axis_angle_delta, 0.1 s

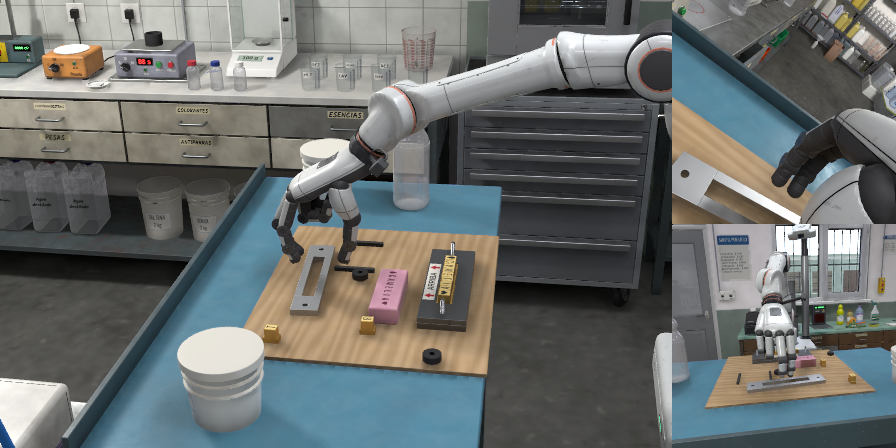R 761 -55 65, 2 0 -100, 100 4 2, 63, tips 21 24 177, 34 108 178, 9 108 178, -14 57 94, -30 56 85. Base. Camera 359 1329 795, 23 -87 -43, -97 -24 -4

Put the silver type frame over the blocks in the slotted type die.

position: 0.8 0.2 -1.3; rotation: 0.07 -0.08 0.99 4.0; gripper: 6.2; thumb: 0.0 0.0 0.0; index: 0.0 0.0 0.0; middle: 0.0 0.0 0.0; ring: 0.0 0.0 0.0; little: 0.0 -0.1 0.0
base: 0.0 0.0 0.0
